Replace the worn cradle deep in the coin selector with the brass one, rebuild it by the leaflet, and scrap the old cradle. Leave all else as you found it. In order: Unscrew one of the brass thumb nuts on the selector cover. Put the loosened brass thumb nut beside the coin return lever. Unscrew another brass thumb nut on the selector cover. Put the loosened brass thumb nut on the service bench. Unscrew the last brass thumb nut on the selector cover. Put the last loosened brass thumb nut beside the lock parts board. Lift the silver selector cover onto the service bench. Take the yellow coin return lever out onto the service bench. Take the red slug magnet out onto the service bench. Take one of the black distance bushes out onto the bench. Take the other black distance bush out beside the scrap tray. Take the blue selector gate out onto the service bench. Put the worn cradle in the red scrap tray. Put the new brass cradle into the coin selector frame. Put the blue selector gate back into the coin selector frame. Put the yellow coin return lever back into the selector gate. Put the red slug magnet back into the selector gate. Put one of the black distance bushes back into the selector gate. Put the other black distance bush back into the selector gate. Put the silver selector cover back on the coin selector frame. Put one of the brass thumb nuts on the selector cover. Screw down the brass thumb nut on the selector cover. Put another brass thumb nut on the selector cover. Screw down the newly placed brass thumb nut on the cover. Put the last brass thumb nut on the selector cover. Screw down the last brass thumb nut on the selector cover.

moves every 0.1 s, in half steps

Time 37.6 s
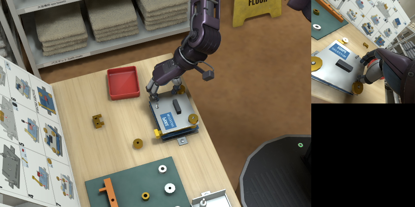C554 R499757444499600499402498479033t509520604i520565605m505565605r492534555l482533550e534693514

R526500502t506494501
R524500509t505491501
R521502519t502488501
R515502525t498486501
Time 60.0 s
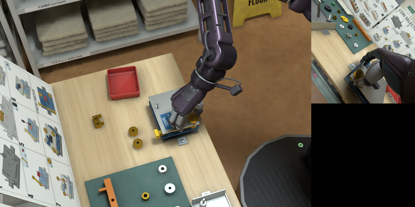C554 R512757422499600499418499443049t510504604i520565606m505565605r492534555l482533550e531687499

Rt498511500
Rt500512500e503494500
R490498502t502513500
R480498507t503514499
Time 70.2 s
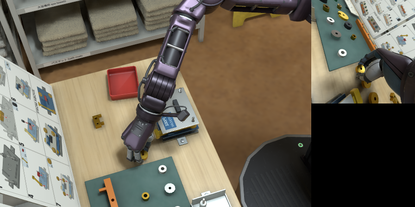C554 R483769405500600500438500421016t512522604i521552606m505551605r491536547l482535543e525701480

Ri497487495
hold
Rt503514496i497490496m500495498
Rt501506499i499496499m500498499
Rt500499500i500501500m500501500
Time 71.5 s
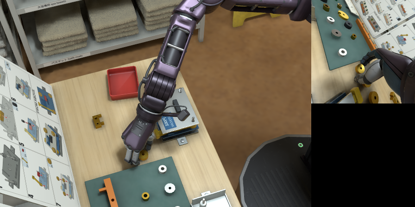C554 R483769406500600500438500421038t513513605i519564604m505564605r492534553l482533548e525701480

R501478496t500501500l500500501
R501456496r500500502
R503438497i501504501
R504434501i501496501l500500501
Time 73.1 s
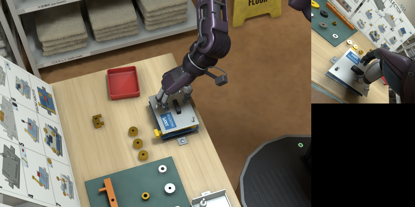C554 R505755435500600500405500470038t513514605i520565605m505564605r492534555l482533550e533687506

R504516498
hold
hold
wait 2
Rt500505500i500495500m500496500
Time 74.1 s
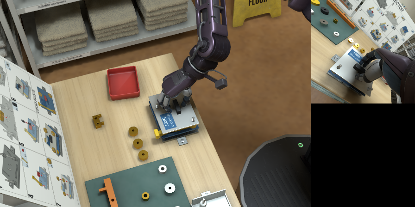C554 R505757435500600500405500469026t513520605i520558605m505558605r492534555l482533550e532688506

Rt500504500i500495500m500496500
Rt500505500i500495500m500496500
Rt500505500i500495500m500496500
Rt500505500i500494500m500496500
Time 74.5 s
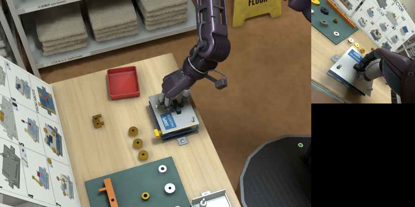C554 R505757435500600500405500469014t513525605i520552606m505553605r492534555l482533550e532688506

Rt500505500i500494500m500496500
Rt500505500i500494500m500495500
Rt500500499i500499499m500495500
Rt500500499m500495500
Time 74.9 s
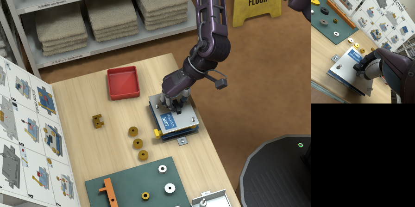C554 R505757435500600500405500469010t513526605i521549606m505549605r492534555l482533550e532688506

Rt500507498i499495498m500499499
Rt501515496i499492498m500498498r500500499l501500499
Rt502521493i498490497m500495496r500500497l501500498
R501494499499500504500t502521492i497489496m499493496
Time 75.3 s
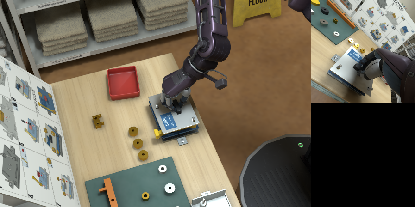C554 R505757435500600500405500470007t513528605i521548606m506548605r492534553l482533548e532688506

R503486500496500510500t502520493l501500498
R503474500496500513500r500500498l500500498
R503464500498500509500i498488496m500492497r500500498
R501456499
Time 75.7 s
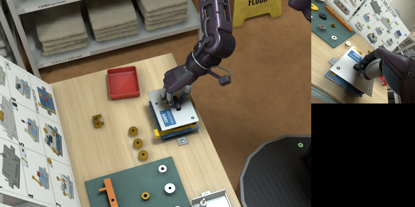C554 R505752435494600498405493470007t513529605i521548606m505549605r492533551l482533546e533687507

R501456499r500500498l500500498
R505454494e514470502
R509452484
R519456461r500501498l500501498
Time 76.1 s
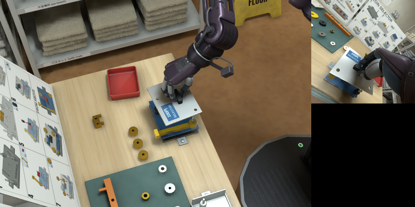C554 R506742433494600498405493470007t512529605i521547606m505549605r492533549l482533545e536681507

R532474429
R543490402e489476399
R550498389e493478383
R550504389e499486383
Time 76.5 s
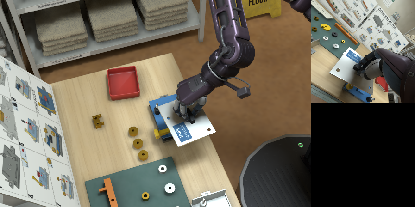C554 R514741414494600498405493470007t512529605i521547606m505549605r492534548l482534543e534676489

R547514397t504519493m499491495r500501499l500501500e506492386
R540534415499500501500e506504398
R528560445e496526424
R514582472e486544450
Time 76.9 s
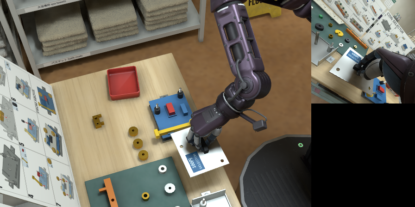C554 R521749399493600498405493470007t513529605i521547606m505549605r492535547l481535543e535677470

R505590491r499501500e481552467
R503582497e482550475
R503564500e486540482
R503544500
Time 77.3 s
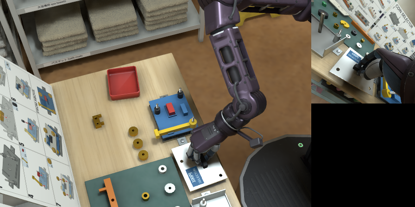C554 R521765399493600498405493470007t513529605i521547606m505548605r491536547l481535543e532687464

R503526500
R503514500
hold
R503500500
R503500500
hold
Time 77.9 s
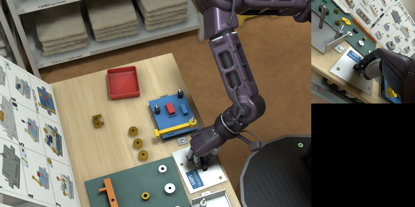C554 R521767399493600498405492470007t513528605i521548606m505549605r491536547l481535543e531690463

Rt503516495i497491497m500493497
Rt501506499i499496499m500497499
Rt500499500i500501500m500501500
Rt500497500i500503500m500503500
Rt500495499i500505499m500505499
Rt500487499i501515498m500513499r500499503l500500501
Rt500486499i499513499m500510500l501498503
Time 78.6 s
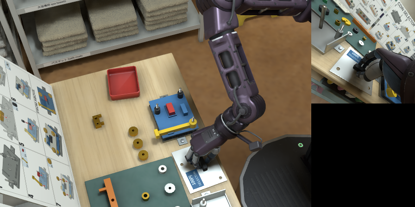C554 R521767399493600498405493470019t513523604i521554605m505556605r491535548l481535543e531690463

Rt500487500i499508500r501498504l501497504
Rt500491500r500499505l501498504
Rt500495500i499499500l500500503
R501498499l500500502
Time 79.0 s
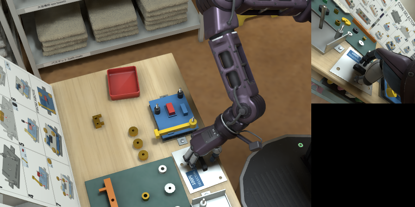C554 R521767399493600498405493470038t513511604i520562605m505562605r491534553l482533548e531690463

R501480499t500499500r500500502
R501456499t500502500l500500501
R503436500t500506501
R501430501500498500500e515454522
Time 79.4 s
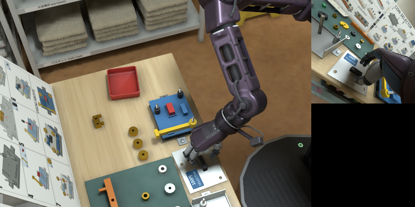C554 R521760399493600498405493470037t513513604i520562605m505562605r491534555l482533549e532686465

R499430510501484499500t500504500e515452540
R498434517501468499500t500502500
R497454527503454500500
R495480533503444500500
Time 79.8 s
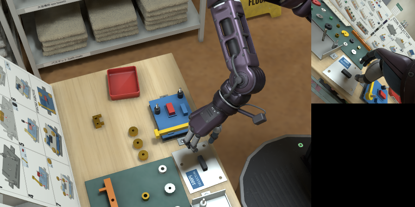C554 R520748402494600497412493452033t513516604i520562605m505562605r491534555l482533550e534678476

R495496536503438500500
R493500537503436497500
R495500536503436497500e504506573
R493500534504436498500
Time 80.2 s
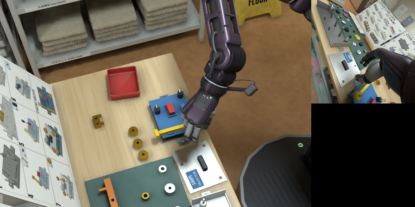C554 R519748410497600497440496420032t513517605i520562605m505562605r491534555l482533550e533680492

R493498534503436500500
R493498534503436500500
R492498536501436499500
R495500536503436500500
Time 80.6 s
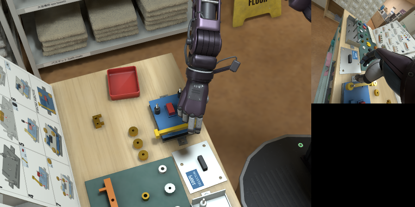C554 R518748416498600498474497403032t513517605i520562605m505562605r491534555l482533550e533685503

R495500536503436500500
R496502534503436500500
R496518529501446499500
R497538521501458499500
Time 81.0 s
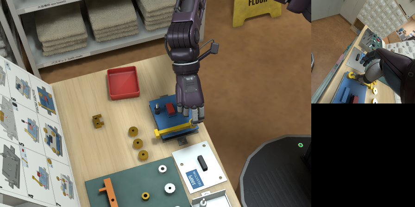C554 R516749424500600499520499402032t513517605i520562605m505562605r491534555l482533550e530698508

R499556513503474500500
R502564504e493528493
R503554500
R501534499
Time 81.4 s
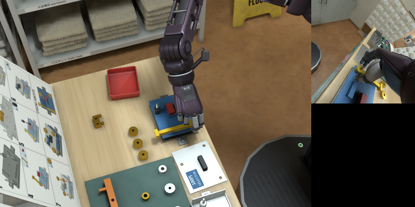C554 R516760425500600500532500405032t513517605i520562605m505562605r491534555l482533550e529704507

R501516499
hold
hold
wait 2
Rt500505500i500496500m500495500
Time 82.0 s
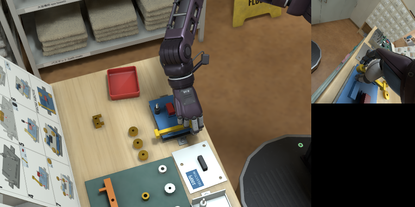C554 R516762425500600500531500405032t513517605i520562605m505562605r491534555l482533550e528705507

hold
Rt500505500i500496500m500495500
Rt500505500i500496500m500495500
Rt500504500i500496500m500495500
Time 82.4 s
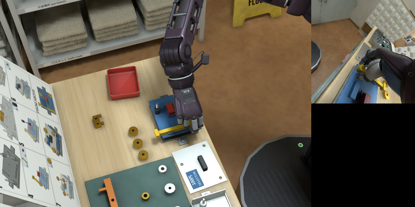C554 R516762425500600500531500405019t513523605i520556605m505555605r491534555l482533550e528705507

Rt500504500i500495500m500495500
Rt500505500i500495500m500495500
Rt500505500i500499500m500500499
R503500500t500504499i500498499m500498499
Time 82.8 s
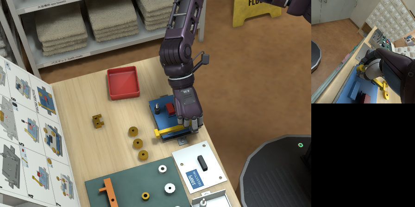C554 R516762425500600500531500405015t513526605i520554606m505553605r491534555l482533550e528705507

Rt501511496i499495498m500495497r500500498l501500499
Rt502516493i499491497m500491496l501500498
Rt502517494m499491496r500500497
R503492500i499491497l501500498
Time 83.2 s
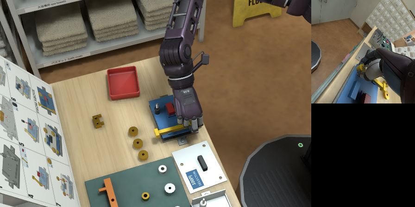C554 R516762425500600500531500405012t512528604i520553605m505551605r491534553l482533548e528705507

R503480500t502510497i499493498m500494498r500500498l501500498
R503464500r500500498
R504448498i498493498r500500498l500500498
R503440500r500500498l500500498
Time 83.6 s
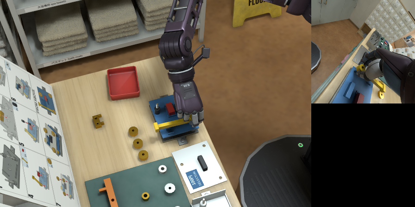C554 R516755425500600500531500405012t513527604i520553605m506551605r492533551l483533545e529703508

R503436500e507468501
R499444504500508500500r500501498l500501498
R492460515500522500500
R483478528500538500500
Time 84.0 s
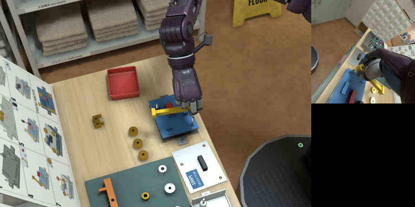C554 R515745427500600500522500402012t514527604i520553605m506551605r492534548l482534543e531697510

R476490541500552500500
R471496547500560500500t500511497r500501499l500501500e529480551
R470498548500562500500t500512496e532476548
R471498547500562500500t500514496i499492498m499494498
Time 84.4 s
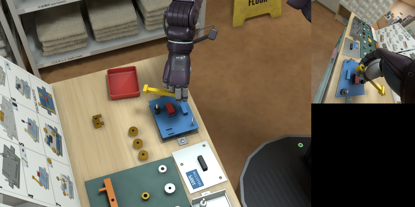C554 R508745437500600499482500402012t514527604i520553605m506551605r492535548l482535543e536693519

R471498547500564500500t500516494i499491497m499493497r500501499
R471498547501564501500
R471498547501564501500t501516494e520502532
R471500547500562500500
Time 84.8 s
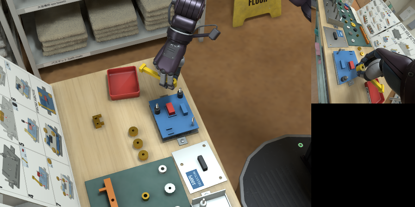C554 R503744446500600500442500419011t513528604i520553605m505551605r492536547l482535543e541691526

R468500547500564500500
R470502548500564500500e509510517
R471502547501564501500e505514513
R472520542500558500500e500516506
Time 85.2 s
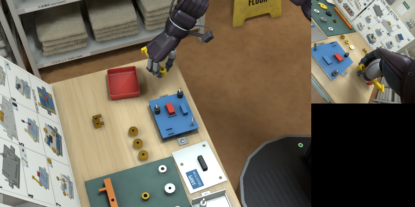C554 R496745456500600500413499451011t513528604i520553605m505551605r492536547l482535543e543693530

R476550535500548500500
R485576522500534500500
R495586512t501513496m500494498l500500499
R500580503501506501500t501510497i499493498m500495498e486546498
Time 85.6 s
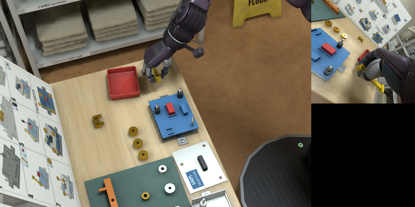C554 R493760461500600499405500469011t513528604i520553605m505551605r492536547l482535543e542699529

R503564500
R501544499
R503526497500500500500
R503514497
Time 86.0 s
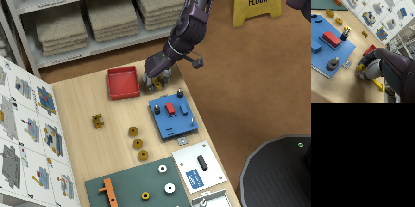C554 R493768461500600500405500470012t513527604i520553605m505551605r492536547l482535542e540704529

hold
hold
hold
Rt501506498i499496499m500497499
R501500499t500501500i500499500m500499500
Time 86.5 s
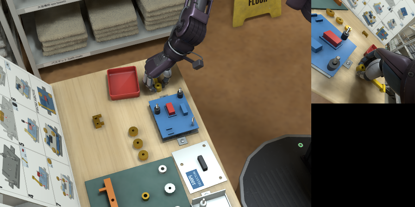C554 R493769461500600500405500470012t513527604i520553605m505551605r492536547l482535542e539705528

Rt500498500i500502500m500502500
Rt500496500i500504500m500504500
Rt500491500i500509500m500511500r500500501l500500501
Rr500499503l500498504
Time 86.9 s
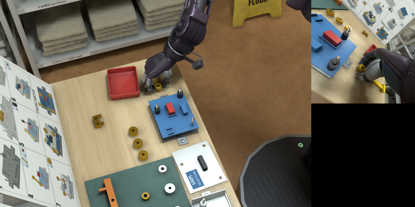C554 R493769461500600500405500470026t513520604i521560605m505558605r492536547l481535543e539705528

Rt500495500i500504500m500506500l500499503
Rr500498505l501499505
Rr500500503
Rr500500503l501499503
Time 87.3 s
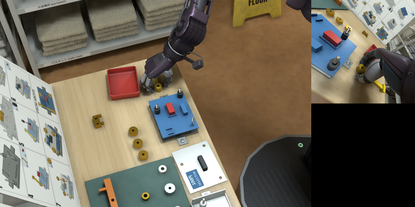C554 R493769461500600500405500470032t513517604i521562605m505562605r492534552l482533548e539705528

R503490500i499500500r500500502
R503474500l500500501
R501460499r500500502l500500501
R501458499
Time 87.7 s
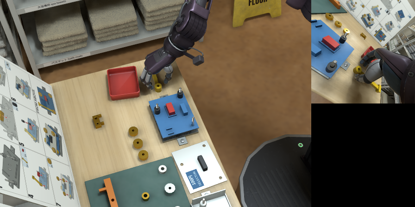C554 R493764461500600500405500469032t513517604i520562605m505562605r492534555l482533550e540703529

R501466499r500500501
R501478499
R501488499
R501494499
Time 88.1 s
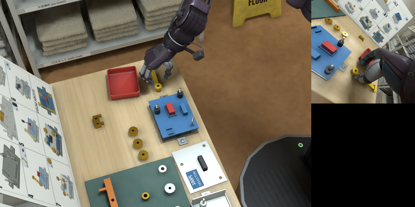C554 R493760461500600500405500470032t513517604i520562605m505562605r492534555l482533550e541702530

hold
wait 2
Rt500497501i500503501m500497499
Rt500490502i498512502m499486490
Rt500481500i496521500m499477476
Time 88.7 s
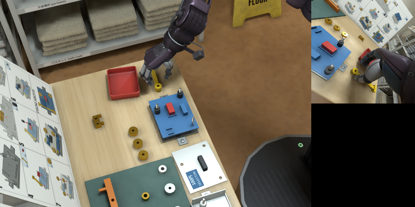C554 R493760461500600500405500470036t513513606i519567607m505556602r492534555l482533550e541702530

Rt500477498i495522497m500481467
Rt500482497i495515496m501490472
Ri497507498
Rm501498494
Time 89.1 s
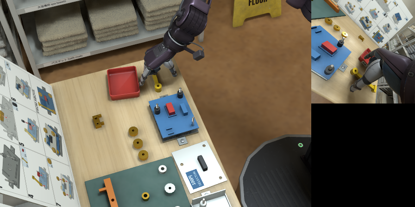C554 R493760461500600500405500470060t513491604i513589604m505537567r492534555l482533550e541702530

Rm500500495
R501496499t500507501i499495501
R501476499t500517501i499488501
R503452497500496500500i500487501e509476502
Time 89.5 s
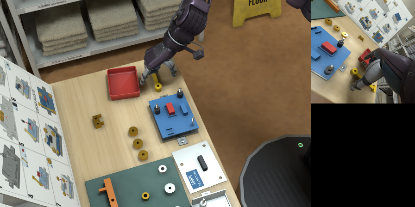C554 R493758461500600500405500470050t513497604i512583605m505537562r492534555l482533550e541701530

R504440490500482500500t500512500i500487500
R508442480500466500500t500503500i500496500
R509460473500450500500t500509500i500491500m500500499r500500499l500500499
R511482470500442500500t500503500i500498500m500499500r500499500l500501500
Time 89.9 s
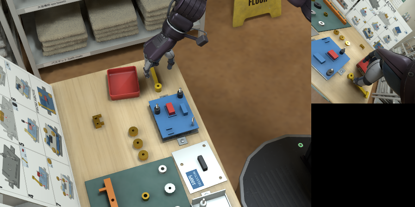C554 R494748457500600500413500450033t513509604i512571605m505537562r492534555l482533550e543697530

R511496467500440500500t501509500i501492500m500500499
R512500465500438500500t500500501i500498500m500500501r500500501l500500501
R512502465500438500500t500505500i500493500m500500499r499500500l500499500
R512500465499438501500t500497500i500501500m500500501
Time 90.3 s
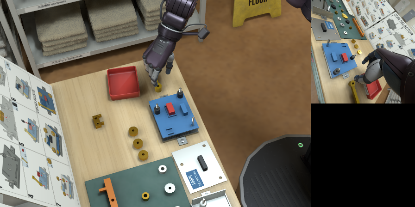C554 R496747451500600500441500419024t513514605i513565605m505537562r492534555l482533550e541698529

R512500465499438501500i500502500
R512500465501438501500e480506474
R512500465501438501500
R512500465500438500500
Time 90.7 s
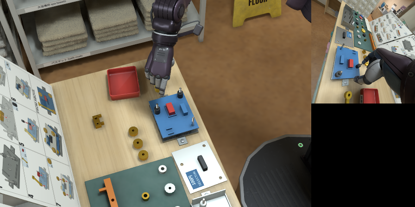C554 R498747444500600500479500402027t513512605i513567605m505537563r491533555l482532550e537700523

R514500467500438500500
R514502467500438500500
R511516470500448500500
R510534477500460500500
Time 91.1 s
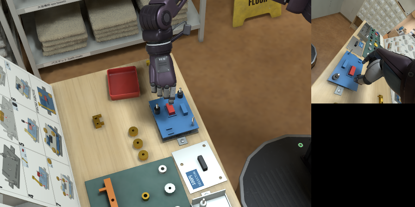C554 R501749438500600500520500402028t513511605i513567605m505537563r491533555l482532550e531704514

R506552487500476500500e489520479
R504560496
R501550499
R503534500
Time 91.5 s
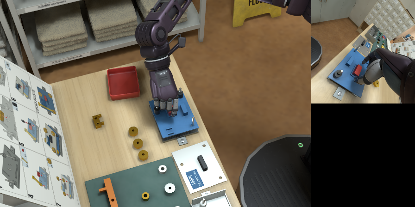C554 R501759436501600500530499405028t513511605i513567605m505537563r491533555l482532550e529709511

R501514499
hold
hold
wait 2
R504498501t500506500i500495500
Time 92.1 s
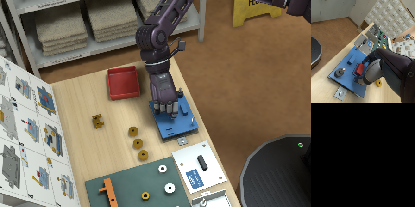C554 R501761436501600500530500405027t513512605i513567605m505537563r491533555l482532550e529710511

R506500500
R506500500i500495500
Rt500505500i500495500
Rt500505500i500495500
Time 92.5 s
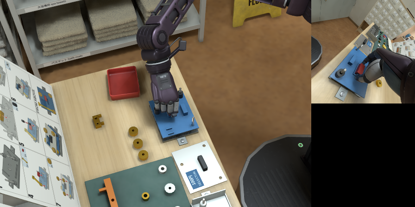C554 R502761437501600500530500405018t513518605i513561605m505537563r491533555l482532550e529710511

R501496499t500505500i500495500
R501486499t500504499i500497499
R501472499t500509498i501491498m500500498r500501499l500501499
R503454500t501514496i502486496m500500497r501500497l501500498
